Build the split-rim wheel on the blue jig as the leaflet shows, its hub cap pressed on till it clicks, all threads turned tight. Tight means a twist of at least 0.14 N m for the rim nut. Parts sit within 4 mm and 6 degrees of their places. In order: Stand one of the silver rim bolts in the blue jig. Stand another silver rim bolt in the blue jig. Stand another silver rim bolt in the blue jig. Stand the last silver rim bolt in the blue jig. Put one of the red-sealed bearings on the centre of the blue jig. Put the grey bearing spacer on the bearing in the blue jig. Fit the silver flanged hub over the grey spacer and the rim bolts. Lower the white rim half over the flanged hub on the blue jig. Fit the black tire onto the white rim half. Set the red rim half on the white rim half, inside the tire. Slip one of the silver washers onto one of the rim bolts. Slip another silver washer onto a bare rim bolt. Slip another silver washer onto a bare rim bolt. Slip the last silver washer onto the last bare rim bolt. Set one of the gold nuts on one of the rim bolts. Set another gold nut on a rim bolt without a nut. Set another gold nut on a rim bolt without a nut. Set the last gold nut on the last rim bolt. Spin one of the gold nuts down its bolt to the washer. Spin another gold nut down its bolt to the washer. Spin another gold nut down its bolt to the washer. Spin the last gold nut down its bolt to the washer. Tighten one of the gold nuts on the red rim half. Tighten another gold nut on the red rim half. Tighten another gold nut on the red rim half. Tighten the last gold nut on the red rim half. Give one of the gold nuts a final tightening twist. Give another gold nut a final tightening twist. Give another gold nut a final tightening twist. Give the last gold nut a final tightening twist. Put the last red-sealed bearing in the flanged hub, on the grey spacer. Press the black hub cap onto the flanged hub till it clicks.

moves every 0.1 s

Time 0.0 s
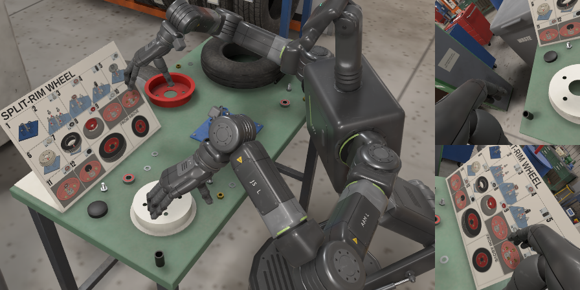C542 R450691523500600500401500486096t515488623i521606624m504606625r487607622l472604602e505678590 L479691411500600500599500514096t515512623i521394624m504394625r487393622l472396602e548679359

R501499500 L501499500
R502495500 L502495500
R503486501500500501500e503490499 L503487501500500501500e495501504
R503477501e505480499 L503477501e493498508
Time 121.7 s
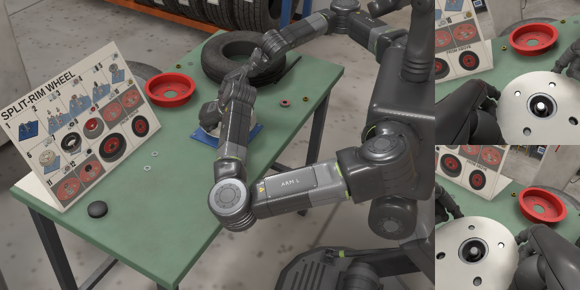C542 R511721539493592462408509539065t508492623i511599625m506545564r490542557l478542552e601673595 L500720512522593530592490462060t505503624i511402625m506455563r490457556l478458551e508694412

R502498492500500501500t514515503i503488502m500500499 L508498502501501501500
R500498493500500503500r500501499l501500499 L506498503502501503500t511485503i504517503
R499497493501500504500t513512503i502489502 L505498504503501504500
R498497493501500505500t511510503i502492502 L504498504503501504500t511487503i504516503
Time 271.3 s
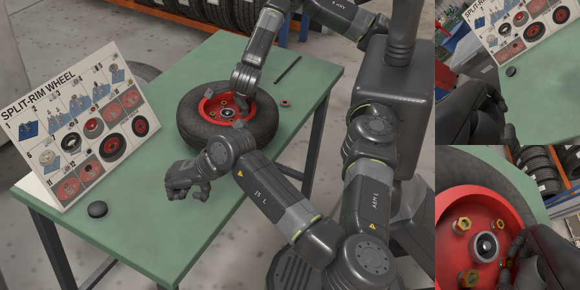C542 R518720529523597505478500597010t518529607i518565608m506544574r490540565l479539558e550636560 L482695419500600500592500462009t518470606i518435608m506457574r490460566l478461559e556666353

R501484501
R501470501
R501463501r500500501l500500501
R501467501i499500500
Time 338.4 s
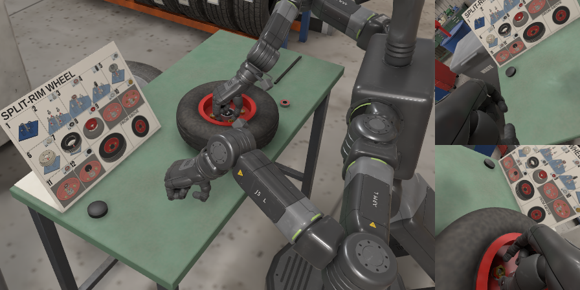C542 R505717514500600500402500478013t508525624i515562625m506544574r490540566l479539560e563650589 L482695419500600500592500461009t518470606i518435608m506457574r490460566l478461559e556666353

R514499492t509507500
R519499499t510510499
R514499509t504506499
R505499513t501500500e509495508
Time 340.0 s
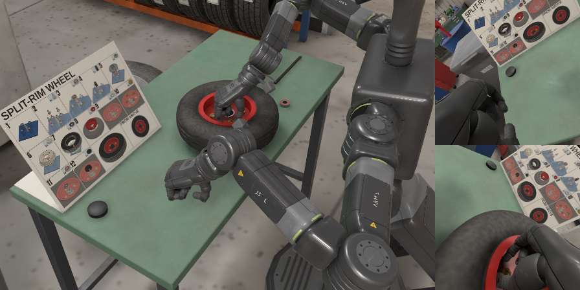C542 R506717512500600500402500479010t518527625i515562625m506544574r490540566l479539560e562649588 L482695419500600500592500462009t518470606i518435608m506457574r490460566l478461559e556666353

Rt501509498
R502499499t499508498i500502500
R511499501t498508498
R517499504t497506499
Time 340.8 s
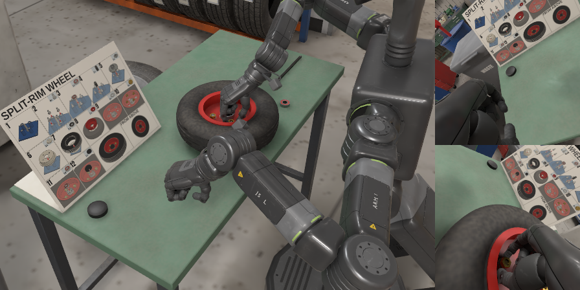C542 R510717515500600500403500478008t516533624i515569626m506544574r490540566l479539560e566649592 L482696418500600500592500462009t518470606i518435608m506457574r490460566l478461559e556666353

R488500508i500492499
R483500499i500493498
R488500491i500498499
R497499488i500501500
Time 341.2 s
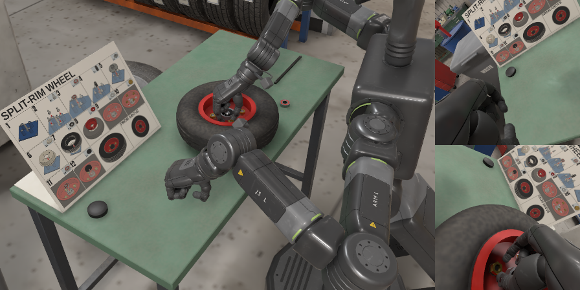C542 R505717516500600500402500478009t513528624i516561625m506544574r490540566l479539560e565650591 L482695419499600500592501461009t518470606i518435608m506457574r490460566l478461559e556666353

R503499487t503503500
R507499487t507505500
R515499492t510506500i500501500
R519499500t510509499
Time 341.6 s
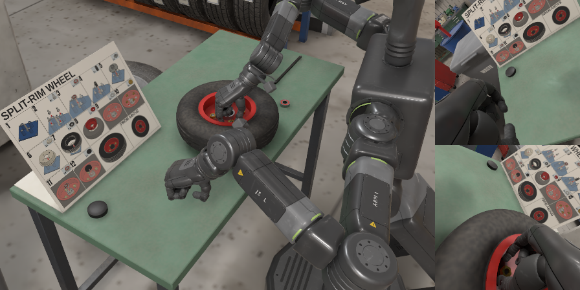C542 R507717512500600500402500478013t512525625i516562625m506544574r490540566l479539560e563650589 L482695419500600500592500461009t518470606i518435608m506457574r490460566l478461559e556666353

R513499509t504505499
R505500513t500501500
R499500515t499497501
R495500515i499496499
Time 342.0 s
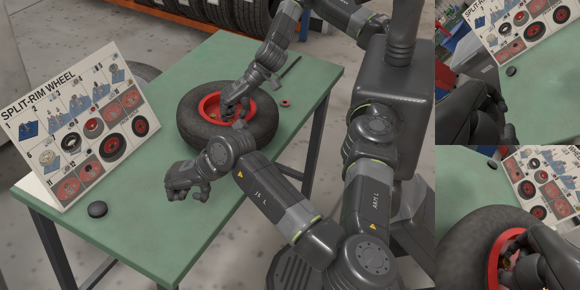C542 R511717514500600500403500478008t517533624i516568626m506544574r490540566l479539560e566650592 L482696418500600500592500462009t518470606i518435608m506457574r490460566l478461559e556666353

R488500508t498498500i499493499
R483500499e492497492
R488499492i500498500
R497499488i500501500
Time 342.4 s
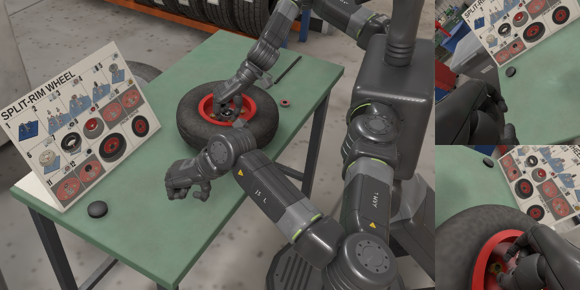C542 R505717516500600500402500478010t513527625i515562625m506544574r490540566l479539560e565649590 L482695419500600500592500461009t518470606i518435608m506457574r490460566l478461559e556667353

R503499487
R507499487t507505499
R515499493t510508499
R519499500t510510499
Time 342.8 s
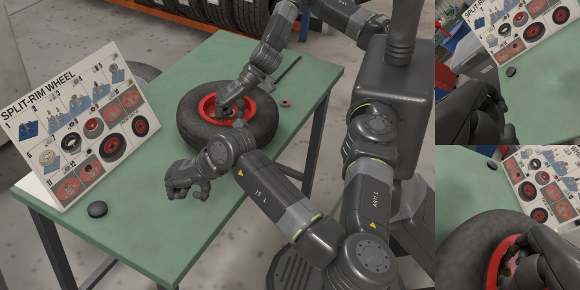C542 R508717512500600500402500478010t514528624i515563625m506544574r490540566l479539560e563649588 L482695419500600500592501462009t518470606i518435608m506457574r490460566l478461559e556667353

R513499509t504506499
R505499513t500500501
R500500516t499497501
R496500515t498497501i500495499
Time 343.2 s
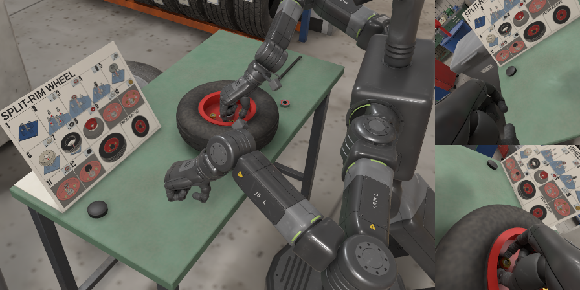C542 R510717515500600500403500478009t517532624i515568626m506544574r490540566l479539560e566649592 L482696418500600500592500462009t518470606i518435608m506457574r490460566l478461559e556667353

R488500508t498498500i500493499
R483500499i500493499
R488500491i500498500
R497499488i500501500
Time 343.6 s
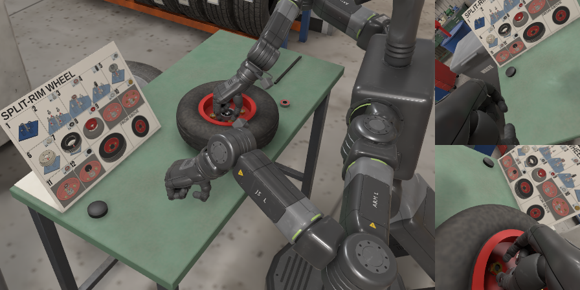C542 R505717516500600500402500478010t513527625i515561625m506544574r490540566l479539560e565650590 L482695419499600500592501461009t518470606i518435608m506457574r490460566l478461559e556667353

R503499487
R507499487t506505499
R515499492t509508499
R519499500t510510499
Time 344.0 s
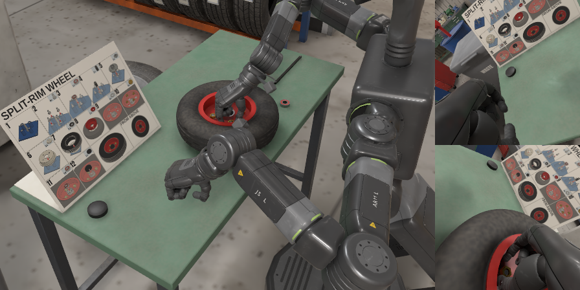C542 R508717512500600500402500478010t514528624i515562625m506544574r490540566l479539560e563650589 L482695419500600500592500462009t518470606i518435608m506457574r490460566l478461559e556667353

R513499509t504505499
R505499514t501500500
R499500516t499497501
R495500515t498497501
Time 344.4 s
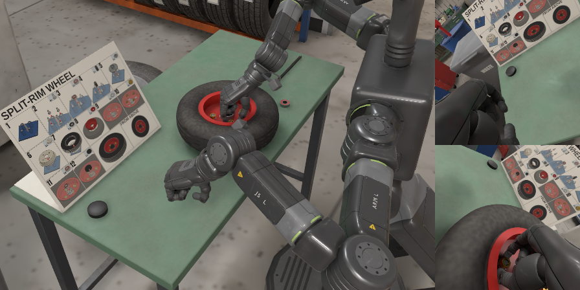C542 R510717515500600500403500478008t517533624i515568626m506544574r490540566l479539560e566650592 L482696418500600500592500462009t518470606i518435608m506457574r490460566l478461559e556667353

R488500508i500493499
R483500499i500494499e491497490
R488500491i500498500
R497499488i500501500
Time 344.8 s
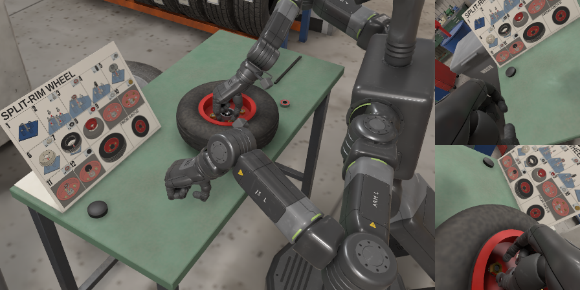C542 R505717517500600500402500478009t514529625i515562625m506544574r490540566l479539560e565649590 L482695419499600500592501461009t518470606i518435608m506457574r490460566l478461559e556666353

R503499487
R507499487t506505499
R515499492t509508499
R519499501t509510499
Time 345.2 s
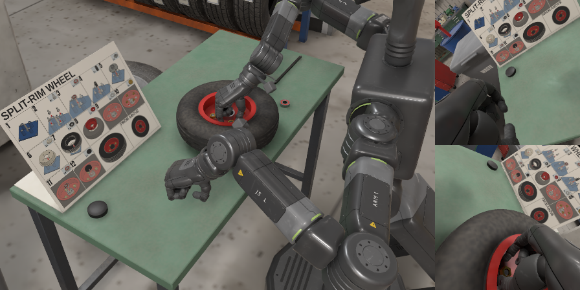C542 R508717512500600500402500478010t514528625i516563625m506544574r490540566l479539560e563649588 L482695419500600500592500462009t518470606i518435608m506457574r490460566l478461559e556666353

R513499509t504505499
R505499513t501500500
R499500515
R495500515t498497501i499495499
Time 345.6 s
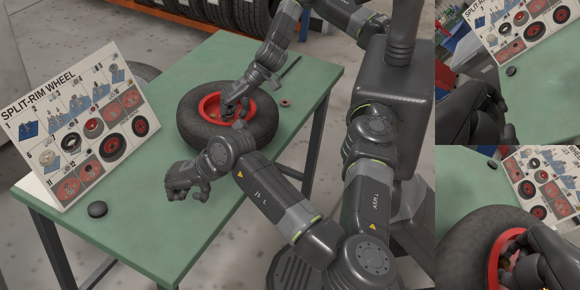C542 R510717515500600500403500478008t517533624i515568626m506544574r490540566l479539560e566649592 L482696418500600500592500462009t518470606i518435608m506457574r490460566l478461559e556666353

R488500508i500493498
R483499500i500493498
R488499491i500499500
R497499488
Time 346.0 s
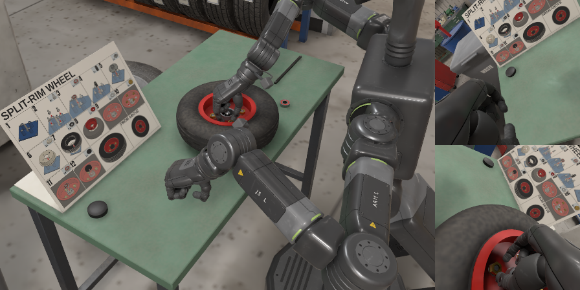C542 R505717516500600500402500478010t513527625i515562625m506544574r490540566l479539560e565649590 L482695419499600500592501461009t518470606i518435608m506457574r490460566l478461559e556666353

R503499487
R505500487t506505499i500501500
R504500490t509508499
R501499495t509511498
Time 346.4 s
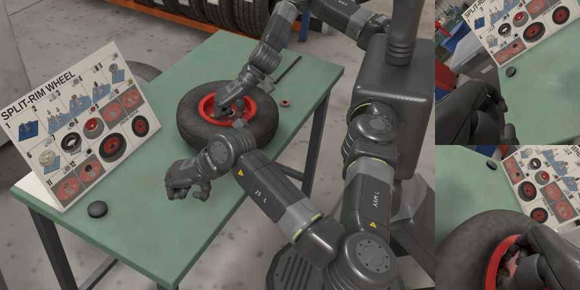C542 R506717512500600500402500478014t513524625i515562625m506544574r490540566l479539560e562649588 L482695419500600500592501461009t518470606i518435608m506457574r490460566l478461559e556666353

Rt506511498
Rt503510498
Rt501509498
R502499499t499508498
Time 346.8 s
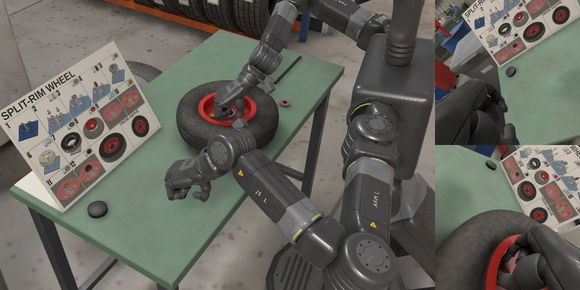C542 R506717512500600500402500479008t520530624i515562625m506544574r490540566l479539560e562649588 L482695419500600500592500462009t518470606i518435608m506457574r490460566l478461559e556666353

R511499500t498507498i500502501
R517499503t497506499
R513498509t497500500
R505499514t498496501
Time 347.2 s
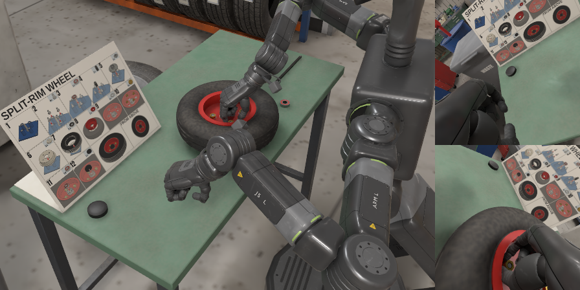C542 R511717513500600500402500478003t517537623i515566626m506544574r490540566l479539560e565649590 L482696418500600500592500462009t518470606i518435608m506457574r490460566l478461559e556666353

R499500516t498494501i500497499
R495500515
R488500507i500492498
R483500499i500493498
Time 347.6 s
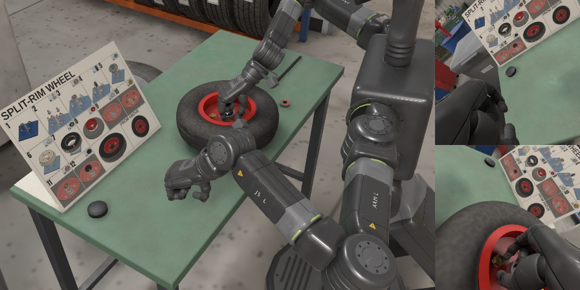C542 R509717517500600500402500478008t515531624i515566626m506544574r490540566l479539560e567650593 L482695419500600500592500462009t518470606i518435608m506457574r490460566l478461559e556666353

R488499491i500498499
R497499488i500501500e491497490
R503499487t503503500e492497490
R507499487t507505500e494498493
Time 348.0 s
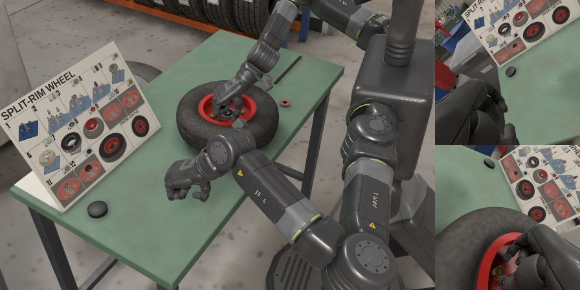C542 R505717514500600501402500478012t507526624i516562625m506544574r490540566l479539560e563649589 L482695419500600500592500461009t518470606i518435608m506457574r490460566l478461559e556667353

R515499492t510506500e500497499
R519499500t511509499e506498506
R513498509t505506499
R505500513t501501500
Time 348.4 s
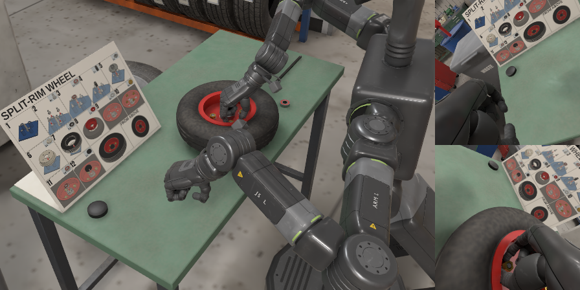C542 R511717513500600500402500478005t517534624i516564625m506544574r490540566l479539560e565648590 L482696418500600500592500462009t518470606i518435608m506457574r490460566l478461559e556666353

R499500516
R495501516t498497501
R488501510i499494499
R483499500t498498500i500494499
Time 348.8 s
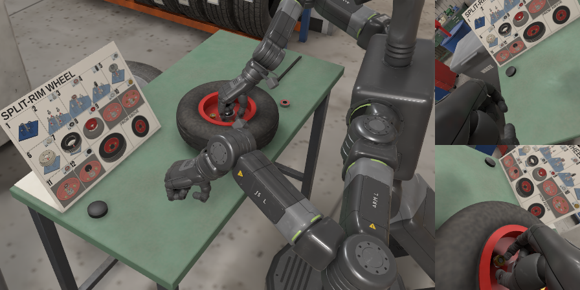C542 R508717518500600500402500478007t516532625i515564625m506544574r490540566l479539560e567649592 L482695419500600500592500462009t518470606i518435608m506457574r490460566l478461559e556666353

R488498492i500498500
R496499488i500501500
R502499487
R506499487t505507499
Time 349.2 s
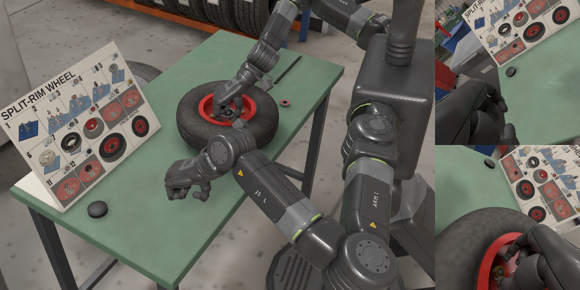C542 R505717515500600500402501478014t510524625i515563625m506544574r490540566l479539560e563649589 L482695419500600500592501461009t518470606i518435608m506457574r490460566l478461559e556666353

R514499493t507510499
R519499501t508512498
R514499509t503506499
R505499513t500499500
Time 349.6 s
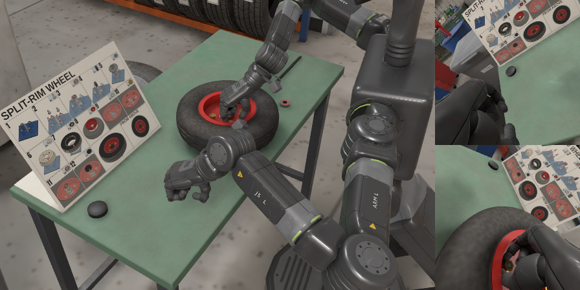C542 R511717513500600500402500478005t517534623i515566626m506544574r490540566l479539560e565649590 L482696418500600500592500462009t518470606i518435608m506457574r490460566l479461559e556666353

R499500515t499497501i500497500
R495500515t499497501i500494500
R488500509i500492499
R483499499t499499500i500493498
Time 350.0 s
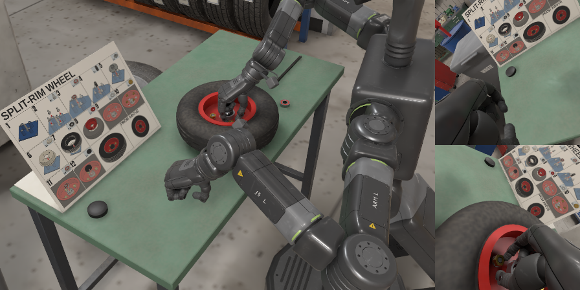C542 R508717518500600500402500478008t516531625i515563626m506544574r490540566l479539560e567649593 L482695419500600500592500462009t518470606i518435608m506457574r490460566l479461559e556666353

R488499491i500499499
R496500488i500502500
R502499487t502505499
R506499488t505508499
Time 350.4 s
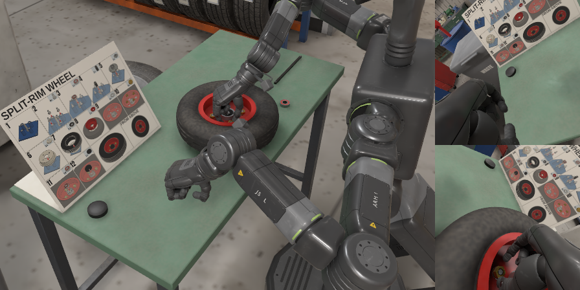C542 R506717514500600500402501478015t510523625i516562625m506544574r490540566l479539560e563649589 L482695419500600500592501461009t518470606i518435608m506457574r490460566l479461559e556666353

R514499493t507510499
R519499500t508512498
R513499509t503506499
R505499514t500499500e509497508
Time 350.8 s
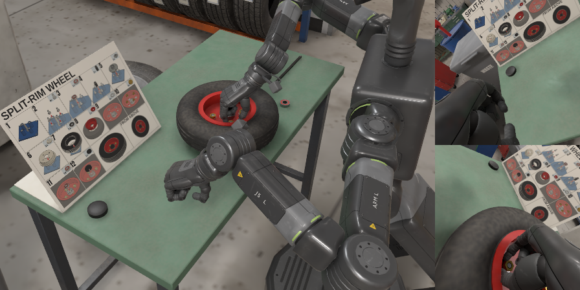C542 R511717513500600500402500478005t516534623i515566626m506544574r490540566l479539560e565649590 L482696418500600500592500462009t518470606i518435608m506457574r490460566l478461559e556666353

R499500515
R495500514t499497501i500494499
R488500509i500492499
R483499500i500493499
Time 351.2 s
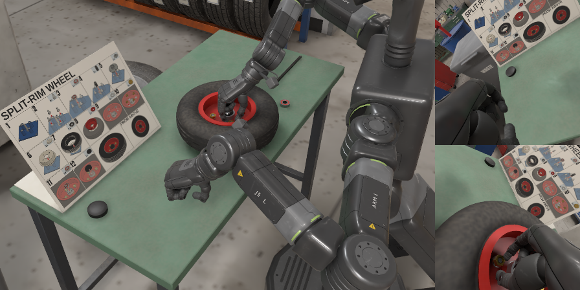C542 R508717518500600500402500478008t516531624i515563625m506544574r490540566l479539560e567649592 L482695419500600500592500462009t518470606i518435608m506457574r490460566l478461559e556667353

R488499491i499499500
R497499487i500501500
R503499486i500502500
R506499488t505508499
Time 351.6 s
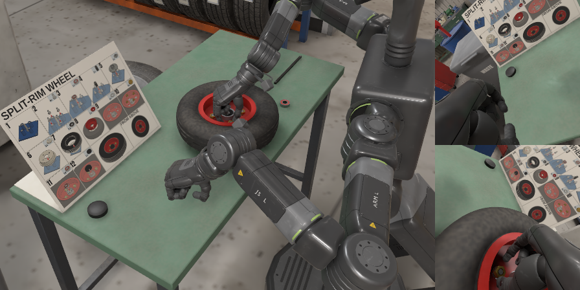C542 R506717514500600500402501478015t510523625i516562625m506544574r490540566l479539560e563649589 L482695419500600500592501461009t518470606i518435608m506457574r490460566l478461559e556667353

R513499494t507510498
R518499501t508512498
R514499509t502505499
R505499513t500499500
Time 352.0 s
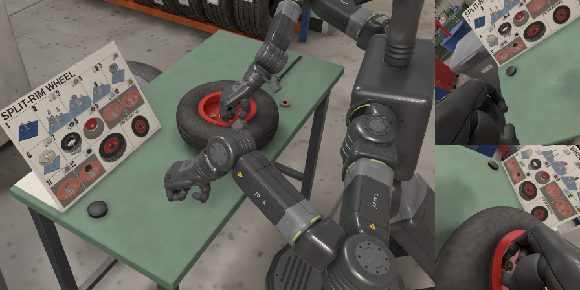C542 R511717513500600500402500478005t517534623i515566626m506544574r490540566l479539560e565649590 L482696418500600500592500462009t518470606i518435608m506457574r490460566l479461559e556667353

R499500515t499497501
R495500514t499497501i500494499
R488500509i500492499
R483499499t499499500i500493499
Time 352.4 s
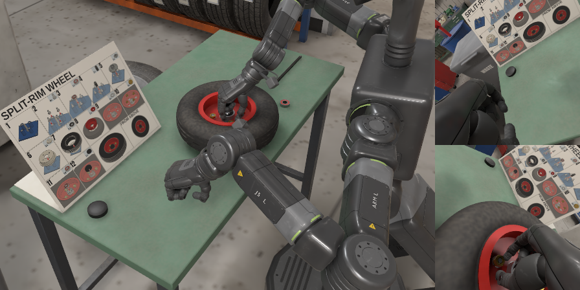C542 R508717518500600500402500478008t516531625i515563626m506544574r490540566l479539560e567649593 L482695419500600500592500462009t518470606i518435608m506457574r490460566l479461559e556667353

R488499491i500499500
R497500488i500502500
R503500487t503505499
R504499487t505508499
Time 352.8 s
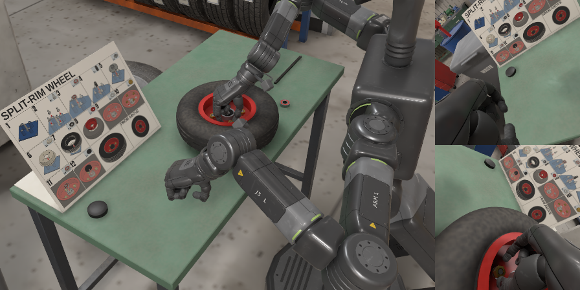C542 R506717514500600500402500478015t510523625i516562625m506544574r490540566l479539560e563649589 L482695419499600500592501461009t518470606i518435608m506457574r490460566l479461559e556667353

R503499491t507510499
Rt508513498
R500499498t505513498
Rt501510497
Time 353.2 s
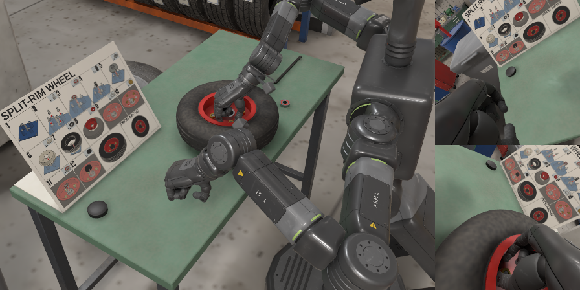C542 R506717512500600500402500479010t518528625i515562625m506544574r490540566l479539560e562649588 L482695419500600500592501462009t518470606i518435608m506457574r490460566l478461559e556667353

Rt500509498
R506499500t499509498e502496501
R515499502t498509498
R515499507t497506498
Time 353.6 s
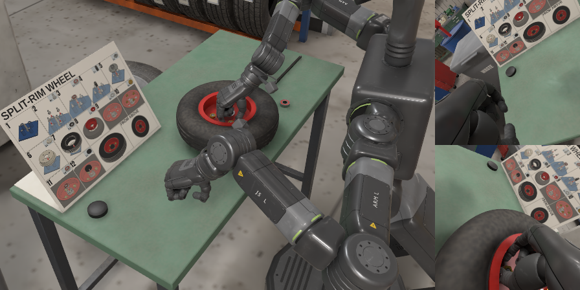C542 R509717512500600500402500478002t518536623i516563625m506544574r490540566l479539560e563648589 L482695418500600500592500462009t518470606i518435608m506457574r490460566l478461559e556666353

R509499512t498498500
R502499514t498494502
R498500516t499493502
R491500512i500493499
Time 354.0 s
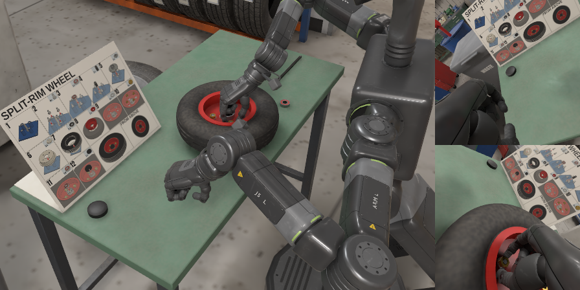C542 R510717515500600500403500478008t515534624i515569626m506544574r490540566l479539560e567649592 L482696418500600500592500462009t518470606i518435608m506457574r490460566l478461559e556666353

R484500504i500491498
R485499494i500496499
R493499489i499500500
R500499487i500502501
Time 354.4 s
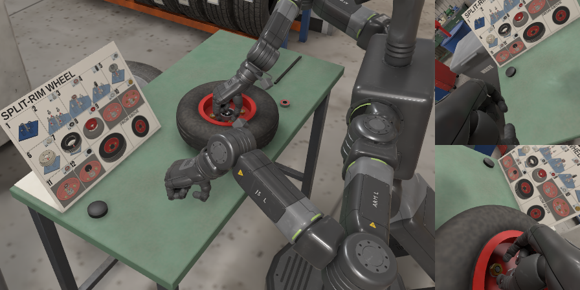C542 R505717516500600500402500478012t511526625i515562625m506544574r490540566l479539560e564649590 L482695419499600500592501461009t518470606i518435608m506457574r490460566l478461559e556666353

R504499487t505506499
R511499490t509508499
R518499497t509511499
R516499505t507510498
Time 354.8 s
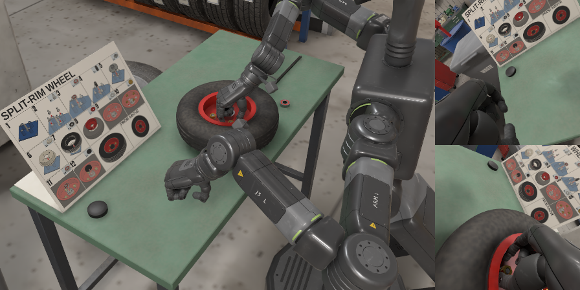C542 R508717512500600500402500478010t515529625i516563626m506544574r490540566l479539560e563649589 L482695419500600500592500462009t518470606i518435608m506457574r490460566l478461559e556666353

R509499512t500501500
R502500514
R498500515t498496501i500495499
R492500511t498498500i499493498
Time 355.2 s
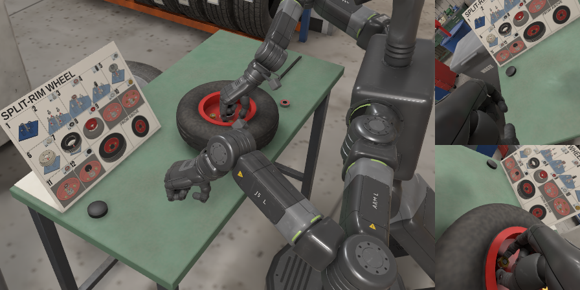C542 R510717515500600500403500478009t517532624i516569627m506544574r490540566l479539560e567649592 L482696418500600500592500462009t518470606i518435608m506457574r490460566l478461559e556666353

R484500504i500491498e494497493
R484499495i500496499
R492499490i500501500
R500499487
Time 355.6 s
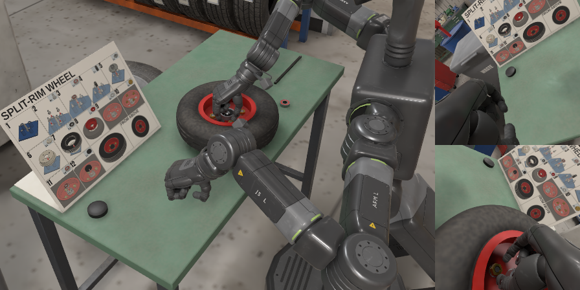C542 R505717516500600500402500478011t512526625i515561625m506544574r490540566l479539560e564648590 L482695419500600500592500461009t518470606i518435608m506457574r490460566l478461559e556667353

R504499486t505506499
R511499489t509508499
R518498497t509511499
R516499506t507510499
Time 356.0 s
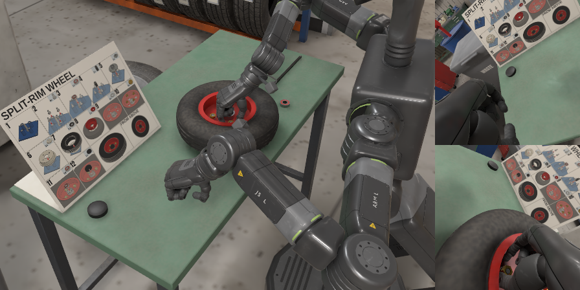C542 R509717512500600500402500478008t516531624i515563625m506544574r490540566l479539560e563648589 L482696419500600500592500462009t518470606i518435608m506457574r490460566l478461559e556667353

R509499512t500501500
R502500514
R498500516t498497501
R492500511t498498500i500493499
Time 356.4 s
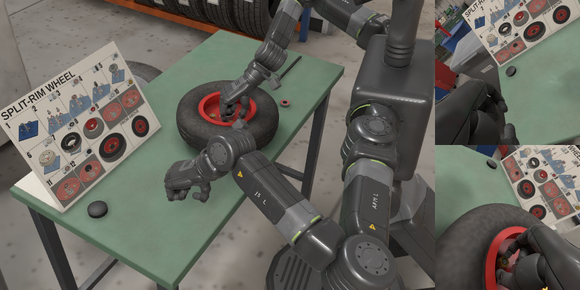C542 R510717516500600500402500478010t516532624i515569626m506544574r490540566l479539560e567648592 L482696418500600500592500462009t518470606i518435608m506457574r490460566l478461559e556667353

R484500503i500491498
R484499494t499499500i500497500
R492499490i500501500
R500499487
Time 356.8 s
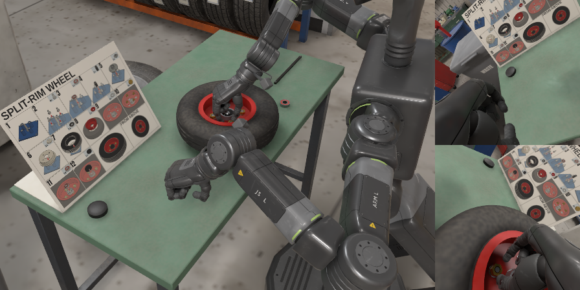C542 R505717516500600500402500478012t511525625i515562625m506544574r490540566l479539560e564649590 L482695419499600500592501461009t518470606i518435608m506457574r490460566l478461559e556667353

R504500486t505506499
R511500489t509508499
R518499497t509511499
R516499506t507511498
